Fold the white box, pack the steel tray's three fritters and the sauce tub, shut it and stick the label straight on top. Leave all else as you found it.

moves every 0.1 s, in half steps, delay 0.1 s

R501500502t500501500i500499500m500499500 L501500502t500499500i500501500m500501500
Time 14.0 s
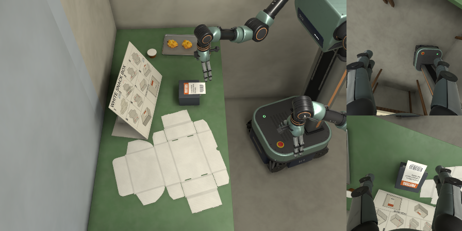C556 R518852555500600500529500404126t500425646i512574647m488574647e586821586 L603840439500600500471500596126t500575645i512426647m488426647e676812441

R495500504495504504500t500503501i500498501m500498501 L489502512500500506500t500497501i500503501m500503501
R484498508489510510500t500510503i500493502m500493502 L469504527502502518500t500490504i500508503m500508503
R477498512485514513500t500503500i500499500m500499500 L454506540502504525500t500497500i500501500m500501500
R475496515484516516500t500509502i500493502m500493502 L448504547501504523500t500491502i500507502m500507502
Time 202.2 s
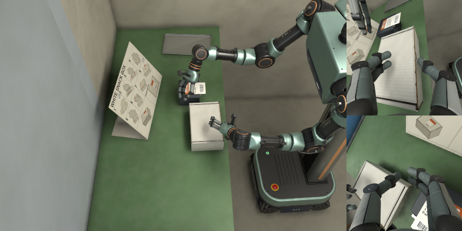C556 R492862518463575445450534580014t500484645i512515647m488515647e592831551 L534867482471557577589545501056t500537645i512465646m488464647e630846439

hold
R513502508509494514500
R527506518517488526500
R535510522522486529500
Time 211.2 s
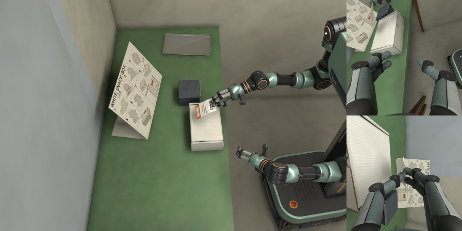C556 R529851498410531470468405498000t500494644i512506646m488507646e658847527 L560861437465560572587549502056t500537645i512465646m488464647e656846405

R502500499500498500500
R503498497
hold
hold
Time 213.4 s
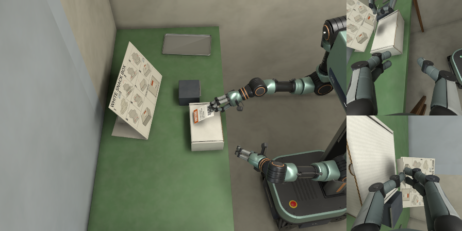C556 R526858495409533475466406500000t500494644i512506646m488507646e658847518 L559862438465560572587549501056t500537645i512465646m488464647e655846406

hold
R498510501
R494522502
R494528502500502500500
R501528502
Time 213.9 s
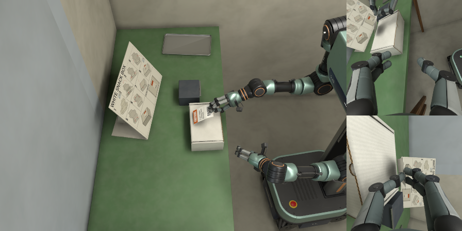C556 R526859495409533475466406500000t500494644i512506646m488507646e657847519 L559862438465560572587549501056t500537645i512465646m488464647e655846406

R508526499499500496500
R513524500499500492500
R513522500500500487500
R513522500500500481500
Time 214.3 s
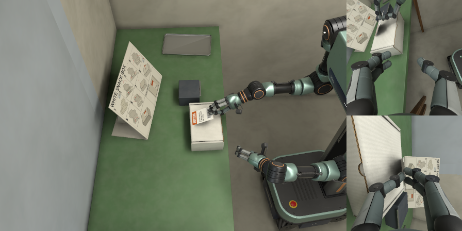C556 R526865495410536476463407500000t500494644i512506646m488507646e658847519 L559862438465560572587549501056t500537645i512465646m488464647e655846406

R513522500500500475500
R511520501501500472500t500509496i500490496m500491496
R506510500501500478500t500503499i500497499m500497499
R500500500501500489500t500499500i500501500m500501500
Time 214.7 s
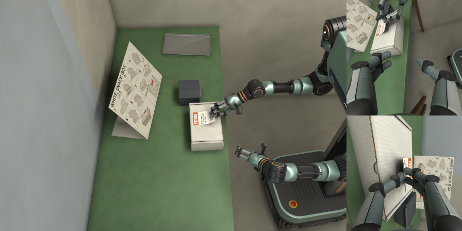C556 R529870495417550476448414500000t500494644i512506646m488507646e656847519 L559862438465560572587549501056t500537645i512465646m488464647e655846406

R498496501500500494500t500498500i500502500m500502500
R498496501502500493500t500500499i500500499m500500499
R498496501504502486500t500499500i500501500m500501500
R496498499504504480500t500494500i500506500m500506500
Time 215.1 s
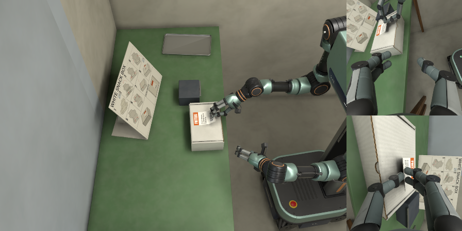C556 R528870495421556476442418499000t500492644i512508646m488508646e653847518 L559862438465560572587549501056t500537645i512465646m488464647e655846406

R495500497506504473500t500490500i500508500m500508500
R495502497508504466500t500489500
R496502499508504461500t500491501
R497502499508504461500
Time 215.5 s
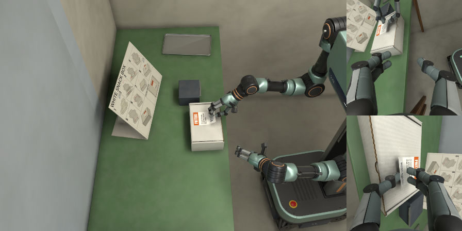C556 R528870495433571481428431498014t500484644i512514646m488515646e644846515 L559862438465560572587549501056t500537645i512465646m488464647e655846406

R497504499509504463500t500497501
R497504499509504463500t500499501m500500501
R497504499508504461500t500501501
R497504499508504461500
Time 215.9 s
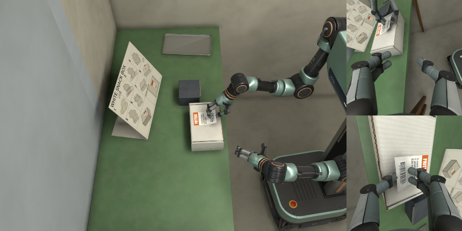C556 R527871495454588488412453497020t500479646i512516646m488516646e629843511 L559862438465560572587549501056t500537645i512465646m488464647e655846406

R497506499508504461500t500502500
R497506499508504461500t500502500
R497506499508504461500t500502500
R497508499507504464500
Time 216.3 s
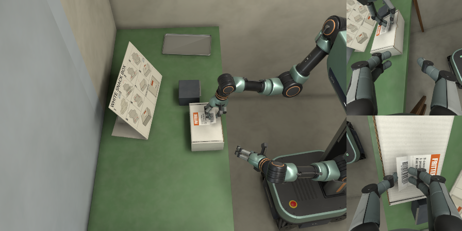C556 R527872495481598494402481497018t500481646i512516646m488516647e614836510 L559862438465560572587549501056t500537645i512465646m488464647e655846406

R497508499507504464500t500502499
R500508500506502466500t500502499
R503510501504502480500t500503499
Ri500500501m500499500
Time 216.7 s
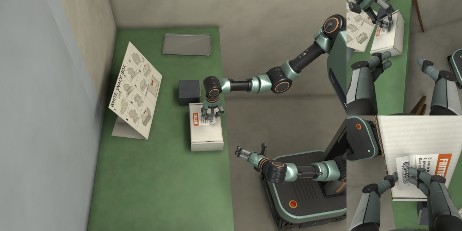C556 R526873495504600499400504499018t500482646i512516646m488517647e600825509 L559862438465560572587549502056t500537645i512465646m488464647e655846406

R507512502499500498500
hold
Rm500498499
hold
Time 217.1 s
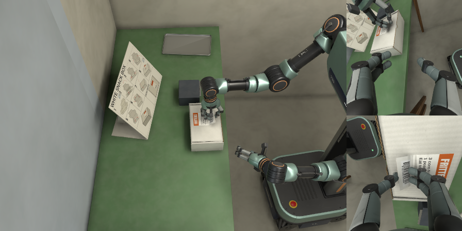C556 R526872495509600500400509500017t500482646i512516646m488517647e598823509 L559862438465560572587549501056t500537645i512465646m488464647e655846406

Rt500503499m500497499
hold
Rt500500499i500503501m500500499
R509512501t500499499m500501500
R513512500t500497499i500506501m500503500
R515512501t500495499i500507501m500505500
R513510500t500495500i500507501m500506501
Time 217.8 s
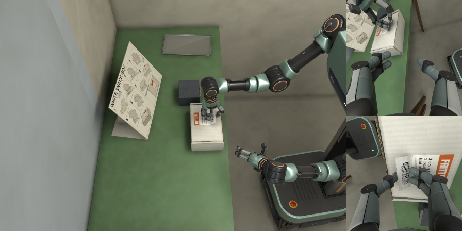C556 R527873495510600500400510500022t500480645i512520647m488518646e599824509 L559862438465560572587549501056t500537645i512465646m488464647e655846406

R510508499t500493500i500509501m500506500
R510508499t500491501i500511502m500508501
R511510501t500488501i500513502m500510501
R513510500i500515502m500511501
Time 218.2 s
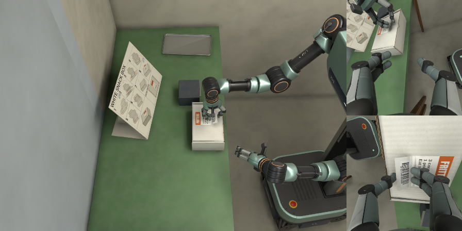C556 R528873495510600500400510500027t500477644i512521646m488522645e600825509 L559862438465560572587549501056t500537645i512465646m488464647e655846406

Ri500516501m500512501
R506512500t500497501i500517501m500513501
R506512500i500517501m500513501
R508512499t500499500i500516501m500512501
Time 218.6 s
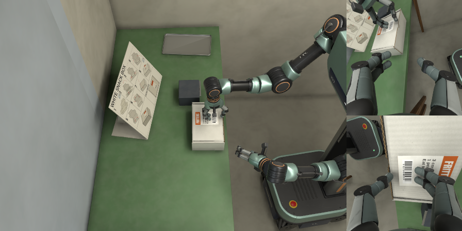C556 R530873495510600500400510500047t500467646i512531646m488531646e602826509 L559861438465560572587549501056t500537645i512465646m488464647e655846406

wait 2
R500512500i500510502m500507502
Ri500509502
Ri500508502m500506502
Ri500506502
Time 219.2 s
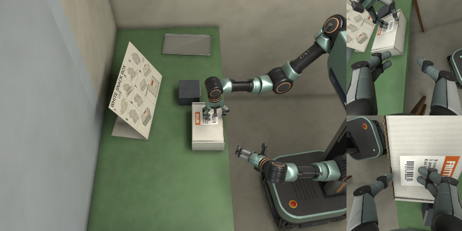C556 R531873495509600500400509500053t500466645i512537646m488535646e602827509 L559861438465560572587549501056t500537645i512465646m488464647e655846406

R500512500m500505501
R494504502501502502500i500505502m500504501
R485494501500504506500i500505502
R475494502499504511500i500503501m500500501
R472498503499506515500i500497499m500496499
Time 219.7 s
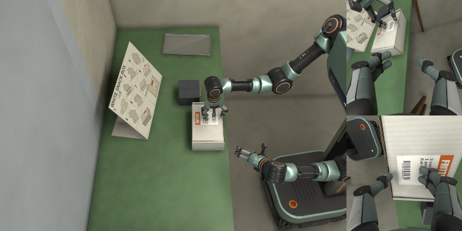C556 R528872495506600500400506502056t500466645i512540648m488539648e602827508 L559862438466560572587549501056t500537645i512465646m488464647e655846406

R477510501501506515500i500493498m500495499
R485516501501504510500m500496499
R494514500i500496499
Ri500498500
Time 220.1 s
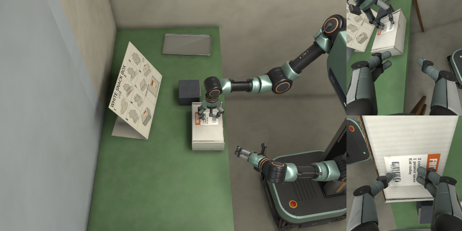C556 R524873495498600500400498505050t500466645i512534646m488534646e602827509 L559861438465560572587549501056t500537645i512465646m488464647e655846406

hold
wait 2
R503506501499500498500
hold
hold
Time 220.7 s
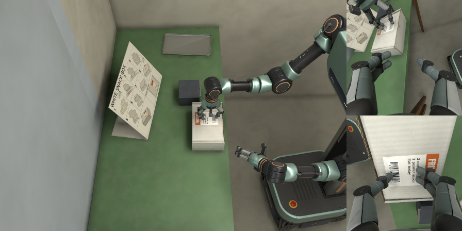C556 R523874495498600500400498505049t500466645i512533646m488532646e602827509 L559862438465560572587549501056t500537645i512465646m488464647e655846406

R504508501
R504508501501500502500i500500501m500501501
R504508501499500504500
R504506501500500506500
Rt500496500i500503500m500504500
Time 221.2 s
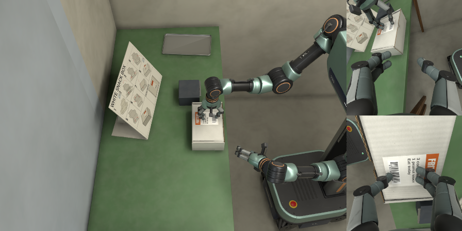C556 R523874495496600500400496505049t500466645i512533647m488532647e603828509 L559862438465560572587549501056t500537645i512465646m488464647e655846406

R500508500
R496508501t500492501i500505500m500505500
R496506501t500492501i500504500m500503500
R496506501t500490501i500505500m500505500
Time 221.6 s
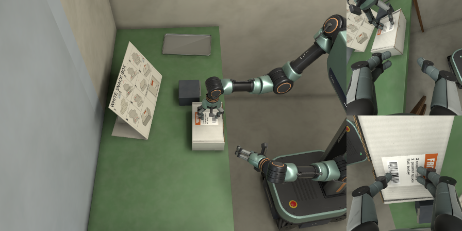C556 R523874495494600500400494505055t500464645i512536647m488536647e603828509 L559862438465560572587549501056t500537645i512465646m488464647e655846406

R498508501t500490501
R498508501t500488500i500506500m500505500
R500508500t500489500m500504500
R498508501t500488500i500506500m500505500
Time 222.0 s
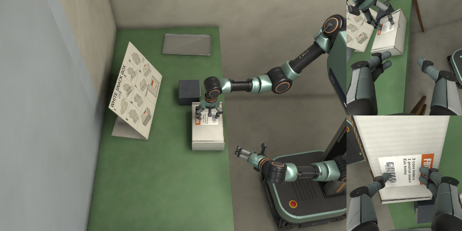C556 R521873495494600500400494505067t500457646i512541647m488541647e602827509 L559862438465560572587549501056t500537645i512465646m488464647e655846406

R498506501t500490500m500504500
R498506501499500498500t500494500
R500506500499500496500t500497500
R502506499501500496500t500502500
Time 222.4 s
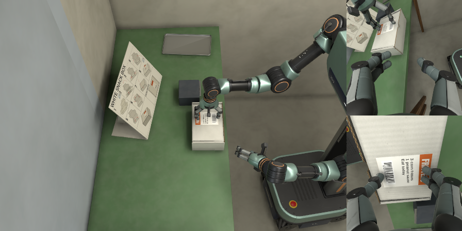C556 R520874495495600500400495505082t500446646i512545647m488545647e600825509 L559862438465560572587549501056t500537645i512465646m488464647e655846406

R503506501500498494500t500506500m500502500
R503508501500498494500t500506500i500502500
Rm500503500
Rt500502500i500502500
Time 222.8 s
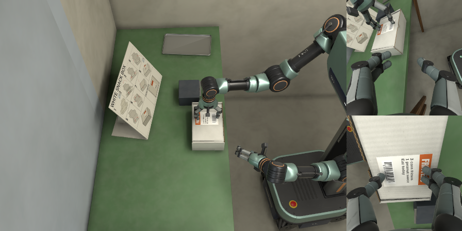C556 R520873495498600500400498505079t500449646i512546647m488545647e599824509 L559862438465560572587549501056t500537645i512465646m488464647e655846406

hold
R502508499i500502500
R502508499499500496500m500503500
Rm500504500
hold
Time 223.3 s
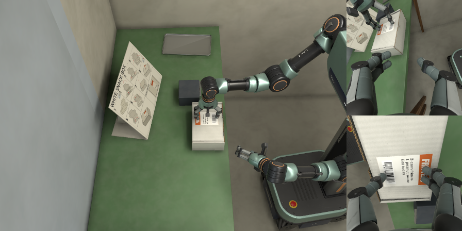C556 R520873495498600500400498505076t500452645i512546646m488545646e599824509 L559861438465560572587549501056t500537645i512465646m488464647e655846406

R503500501t500498500i500505500m500507500
R503486501i500506500m500507500
R507472508501500502500m500506500
R516464518501500508500i500499500m500499500
R528466529500500513500m500497500
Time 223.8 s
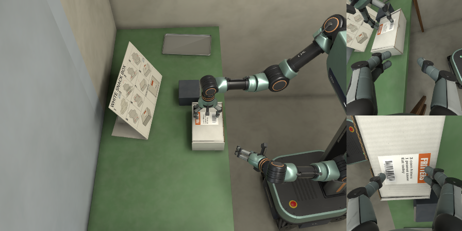C556 R520870496498600500400498505084t500450646i512551646m488552646e599824509 L559862438466560572587548501056t500537645i512465646m488464647e655846406

R532468534499500515500
R533468537499500517500
R536466539502500518500
R539466542502500518500
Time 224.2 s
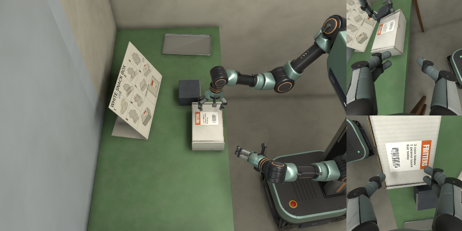C556 R526863503487599500401487505082t500450646i512549646m488550646e608832513 L559862438466560572587549501056t500537645i512465646m488464647e655846406

R542466545500500519500
R545464546500500519500
R542464545502500518500
R532474532503500514500
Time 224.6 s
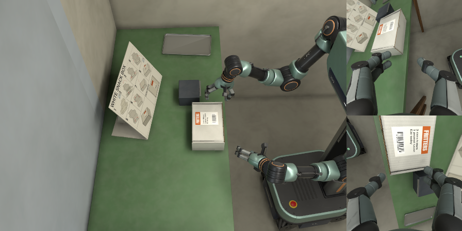C556 R534855512473596500404473505082t500450646i512549646m488549646e618839521 L559862438466560572587549501056t500537645i512465646m488464647e655846406

R516488516
hold
hold
hold
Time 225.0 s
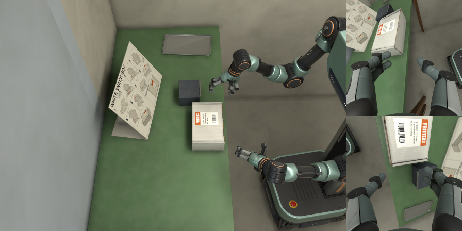C556 R538851516467594501406467505082t500450646i512549646m488549646e622841526 L559862438465560572587549501056t500537645i512465646m488464647e655846406

hold
hold
hold
hold
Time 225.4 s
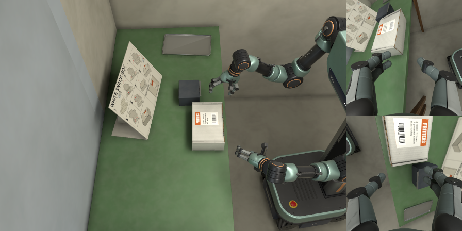C556 R538851516467594501406467505082t500450646i512549646m488549646e622841526 L559862438465560572587549501056t500537645i512465646m488464647e655846406

hold
hold
hold
hold
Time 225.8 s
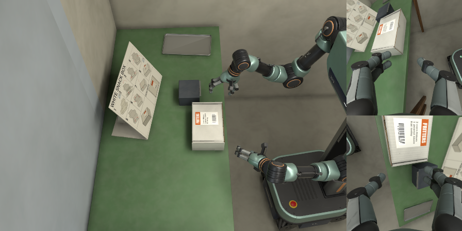C556 R538851516467594501406467505082t500450646i512549646m488549646e622841526 L559862438465560572587549501056t500537645i512465646m488464647e655846406

done
